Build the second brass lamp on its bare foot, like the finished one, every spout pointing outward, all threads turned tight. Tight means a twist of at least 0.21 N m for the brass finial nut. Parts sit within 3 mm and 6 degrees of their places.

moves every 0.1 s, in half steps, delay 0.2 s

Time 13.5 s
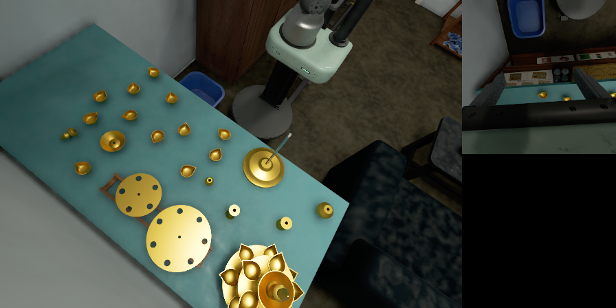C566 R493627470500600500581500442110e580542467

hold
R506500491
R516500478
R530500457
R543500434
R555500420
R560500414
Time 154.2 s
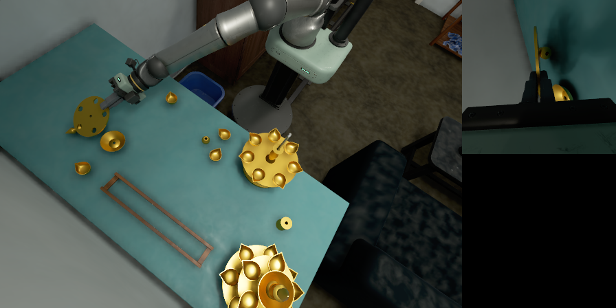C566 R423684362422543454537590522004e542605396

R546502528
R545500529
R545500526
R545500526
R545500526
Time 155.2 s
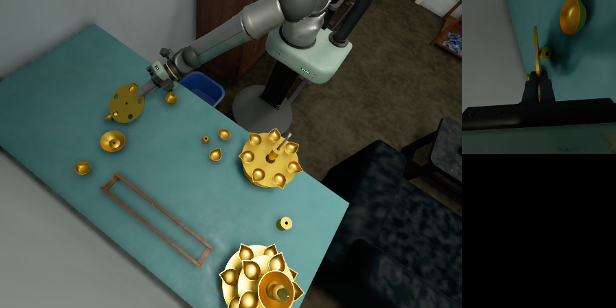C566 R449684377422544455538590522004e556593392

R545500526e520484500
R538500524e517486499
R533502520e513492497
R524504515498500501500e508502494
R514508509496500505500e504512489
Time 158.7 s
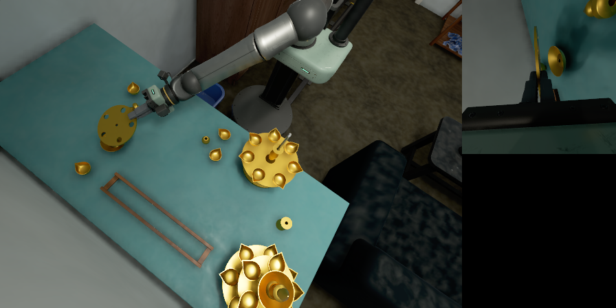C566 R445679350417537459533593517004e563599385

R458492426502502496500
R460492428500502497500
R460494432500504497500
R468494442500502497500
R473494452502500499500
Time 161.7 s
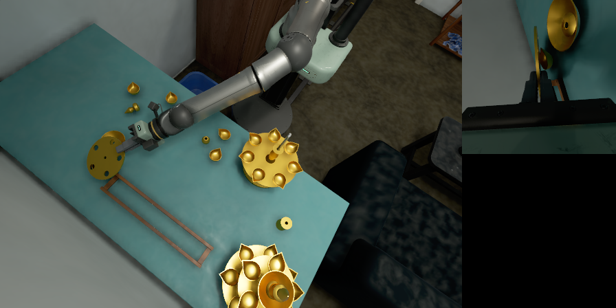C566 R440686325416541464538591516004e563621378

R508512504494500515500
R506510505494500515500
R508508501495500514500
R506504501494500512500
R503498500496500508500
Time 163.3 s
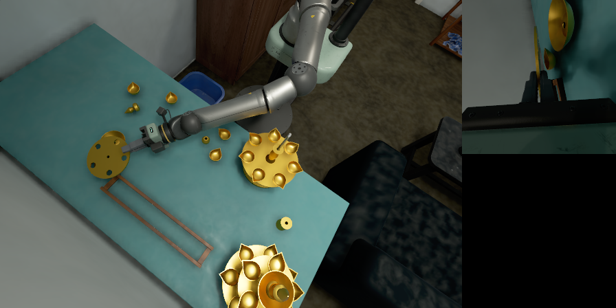C566 R443687326411524462522597510004e576640373

R531442501498484504500
R544432499498478504500
R554430499498472504500
R560428502497470502500e510396523
R564428501498468504500e511404527
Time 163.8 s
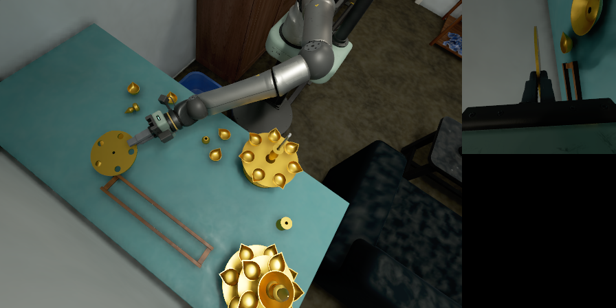C566 R452673326418522447518598512004e578621374

R563426500496468505500e515420526
R563428500495468504500e515430526
R562426503495468504500e515432529
R565426503496468505500e514434532
R567428502496468505500e514438535
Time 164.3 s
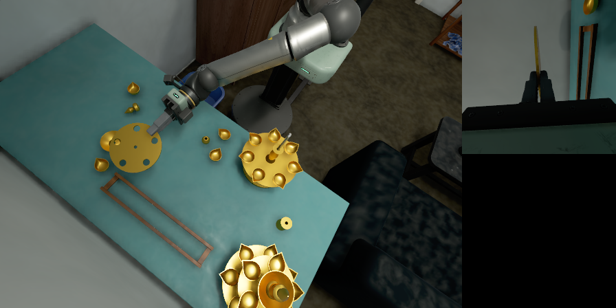C566 R470654326438520424512598515004e582595381

R567432502497468502500e512444536
R571442504496468501500e513452533
R578452506494468502500e515460529
R585468505494468502500e515468523
R590480506494468502500e515472519
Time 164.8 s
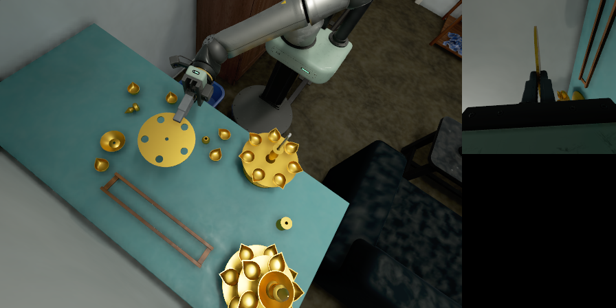C566 R490636327465518408506598516004e585578391

R593488507494468502500e515478516
R597494509494468502500e515482513
R599496510496468501500e515484513
R599496510496466501500e514486512
R599496510494466502500e514490512
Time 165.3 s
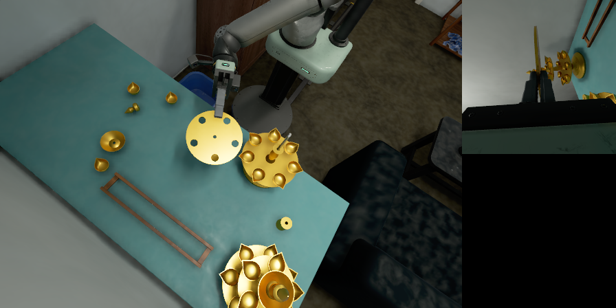C566 R516633330495515401500599515004e590570397

R599498510494468499500e516490511
R597496511494468499500e516490508
R593496512494470499500e515492506
R580498509494474499500e514494505
R566496507497478500500e511496504
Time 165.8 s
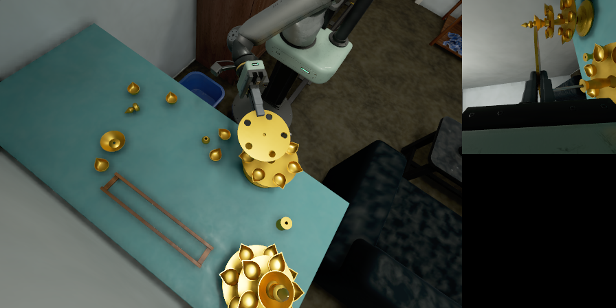C566 R540633333523512403496599512004e595567400

R545498506497484500500e507498502
R529498505496490498500e503502500
R514498502
hold
hold
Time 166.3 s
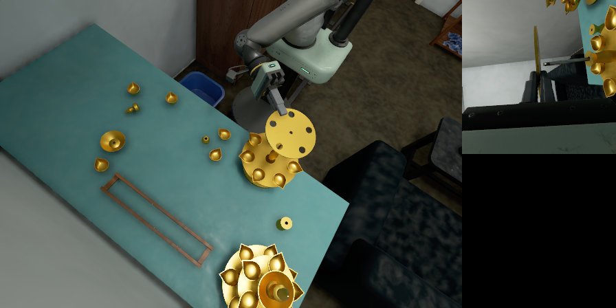C566 R556633335540511409495599510004e598565401

hold
R500498500496500498500
R500500500
R500504500
R500506500496500498500
R498506501
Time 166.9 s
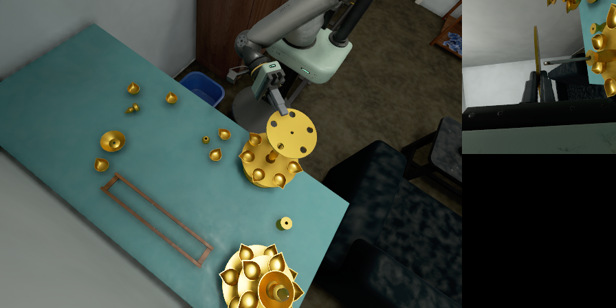C566 R557633335541510409496600509004e598566401

R498506501
R500506500
R502508499
R500510497
R500498500497500500500
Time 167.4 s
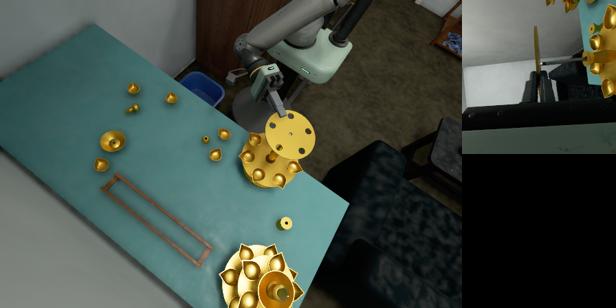C566 R557635335541509409496600508004e597567399

R500490497498500501500
hold
hold
R502498499498500497500
hold
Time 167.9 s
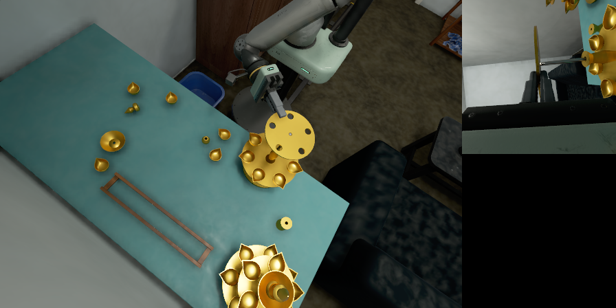C566 R557636335541509409496600508004e597567399

hold
R500500497
R500504497
R502508499
R502510499500500500500
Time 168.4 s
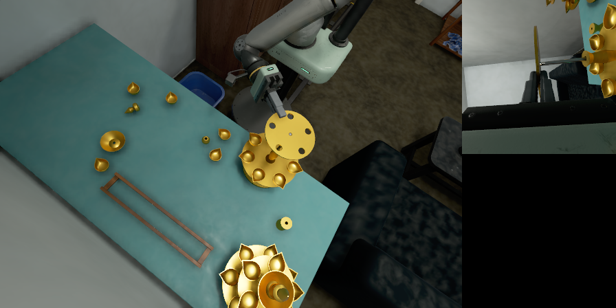C566 R557636335541508409497600507004e596568399

R500510497
R499508498
R500498500
hold
R502494499
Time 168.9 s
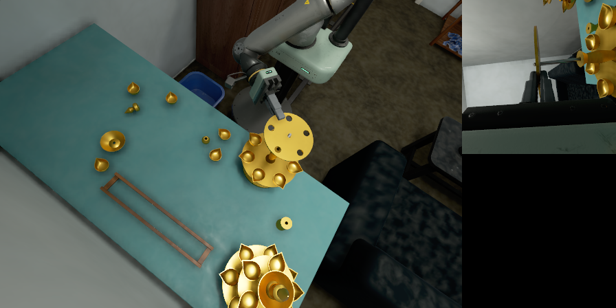C566 R557638335542509410496600508004e596569397

hold
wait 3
R500500497
R500502497
R502506499
R502508499
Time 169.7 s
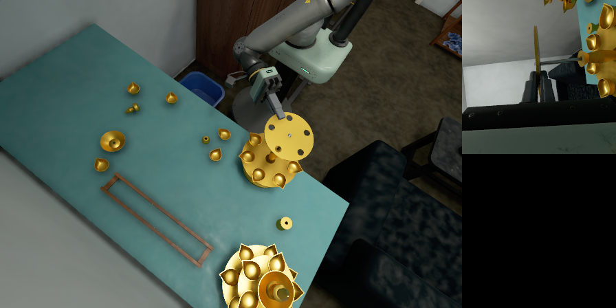C566 R557638335542508410496600508004e596569398

R500506500
R500506500
hold
hold
R500506500
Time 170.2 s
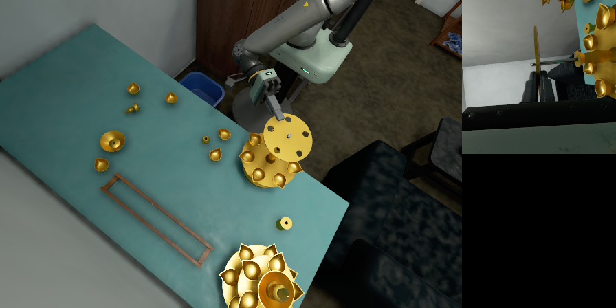C566 R557640335541509409496600508004e595570397

R500516500496500498500e484506495
R500530500492500496500e467512490
R500540500492500496500e457518487
R500548500492500496500e447522487
R500550500490500497500e441526489
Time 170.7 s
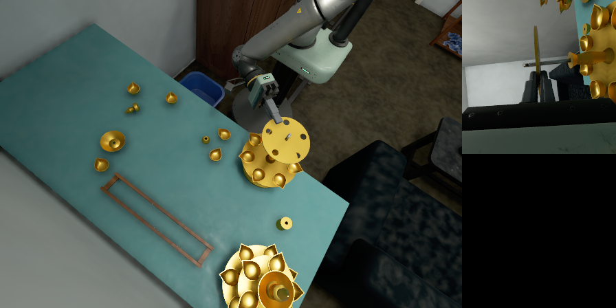C566 R557645335541506409498600505004e592572395

R500546500492500496500e446526491
R500540500493500498500e454524492
R500528500e466516496
R500518500496500498500e476510498
R500510500e481504502
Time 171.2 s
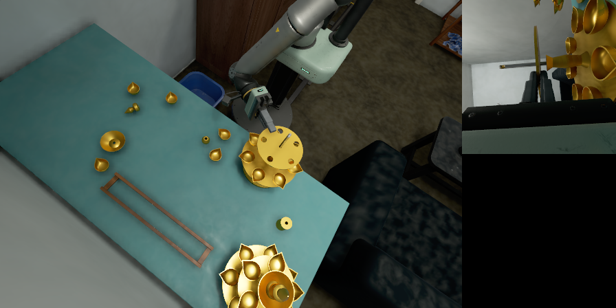C566 R557658335541500409500600500004e577579392

Re485498507
R500500500e491496504
hold
hold
R502498499500500500510
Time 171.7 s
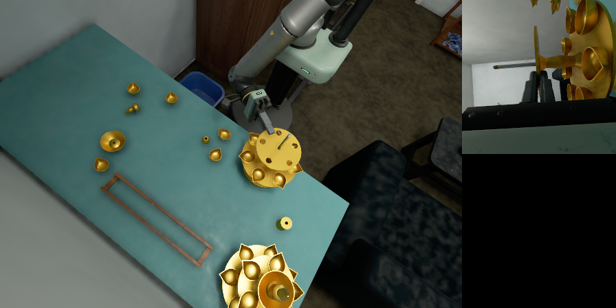C566 R557661335541499409500600499004e573580393

hold
R500500500
hold
hold
hold
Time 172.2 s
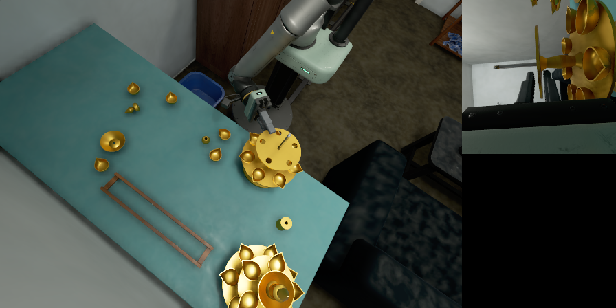C566 R557660335541499409500600499014e573580393

hold
hold
R500502500
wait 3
R496500508500500500540
R493498518500500500540e483492513
R491498527501500502537e473486523
